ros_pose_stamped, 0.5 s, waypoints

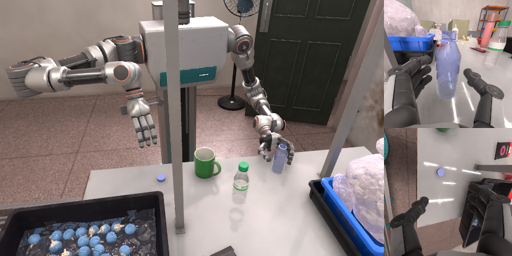R 415 -251 918, 44 7 -89, 89 7 45, 80, tips 0 -49 145, 23 48 147, 0 48 147, -23 48 147. L 543 236 809, 97 -25 -1, -25 -97 -4, 66, tips 0 41 144, 23 -42 147, 0 -42 147, -23 -41 147. Base. Camera 1173 -318 1475, -79 25 -57, 30 95 0
right_pose: {position: {x: 0.4148, y: -0.2509, z: 0.9180}, orientation: {x: 0.657, y: 0.718, z: 0.178, w: 0.144}}
right_gripper: {position: 0.0802}
right_thumb: {thumb_x: 0.0000, thumb_y: -0.0495, thumb_z: 0.1450}
right_index: {index_x: 0.0230, index_y: 0.0477, index_z: 0.1466}
right_middle: {middle_x: 0.0000, middle_y: 0.0484, middle_z: 0.1466}
right_ring: {ring_x: -0.0230, ring_y: 0.0484, ring_z: 0.1468}
left_pose: {position: {x: 0.5432, y: 0.2358, z: 0.8087}, orientation: {x: 0.704, y: -0.104, z: 0.698, w: 0.075}}
left_gripper: {position: 0.0658}
left_thumb: {thumb_x: 0.0000, thumb_y: 0.0414, thumb_z: 0.1445}
left_index: {index_x: 0.0230, index_y: -0.0421, index_z: 0.1466}
left_middle: {middle_x: 0.0000, middle_y: -0.0421, middle_z: 0.1468}
left_ring: {ring_x: -0.0230, ring_y: -0.0411, ring_z: 0.1465}
base: {forward: 0.0000, left: 0.0000, turn_left: 0.000}

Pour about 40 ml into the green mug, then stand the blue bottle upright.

right_pose: {position: {x: 0.4146, y: -0.2510, z: 0.9180}, orientation: {x: 0.657, y: 0.718, z: 0.178, w: 0.144}}
right_gripper: {position: 0.0803}
right_thumb: {thumb_x: 0.0000, thumb_y: -0.0504, thumb_z: 0.1448}
right_index: {index_x: 0.0230, index_y: 0.0481, index_z: 0.1466}
right_middle: {middle_x: 0.0000, middle_y: 0.0480, middle_z: 0.1466}
right_ring: {ring_x: -0.0230, ring_y: 0.0482, ring_z: 0.1468}
left_pose: {position: {x: 0.4979, y: 0.2479, z: 0.8346}, orientation: {x: 0.704, y: -0.104, z: 0.698, w: 0.076}}
left_gripper: {position: 0.0897}
left_thumb: {thumb_x: 0.0000, thumb_y: 0.0541, thumb_z: 0.1447}
left_index: {index_x: 0.0230, index_y: -0.0525, index_z: 0.1464}
left_middle: {middle_x: 0.0000, middle_y: -0.0525, middle_z: 0.1466}
left_ring: {ring_x: -0.0230, ring_y: -0.0523, ring_z: 0.1464}
base: {forward: 0.0000, left: -0.0001, turn_left: 0.000}
